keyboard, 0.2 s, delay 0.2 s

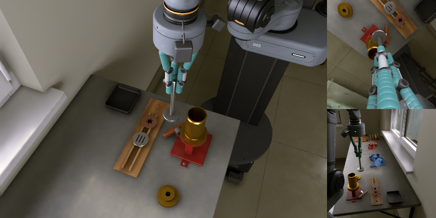R 28 517 442, -2 100 -2, -91 -1 42, 11. Base. Camera 826, 0 81 59, 100 -1 0

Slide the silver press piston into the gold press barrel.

> d18 f6 w2 x10
